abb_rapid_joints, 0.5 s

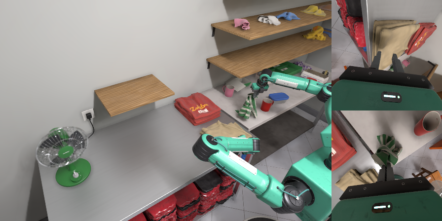R joints 120 35 -115 72 -77 83 -124, 740 -300 1096, 22 -10 -97, -39 -92 0, 3. L joints 117 35 -118 137 -132 63 24, 506 74 972, 66 -24 -72, 74 4 67, 33. Torso joints 564. Base. Camera -94 935 1974, 69 -38 -61, -48 -88 1
T_ROB_R: MoveAbsJ [119.9,34.8,-114.9,72.4,-76.6,83.5,-123.9], vmax, fine, tool0;
T_ROB_R: g_MoveTo 2.5;
T_ROB_L: MoveAbsJ [117.2,34.9,-118.1,137.0,-132.1,63.2,24.3], vmax, fine, tool0;
T_ROB_L: g_MoveTo 33.1;
Set_torso [563.5];
Set_base [0.0,0.0,0.0];

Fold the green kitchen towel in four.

T_ROB_R: MoveAbsJ [126.5,30.3,-114.6,64.8,-72.6,93.6,-115.6], vmax, fine, tool0;
T_ROB_R: g_MoveTo 0.0;
Set_base [-0.1,-0.1,0.0];
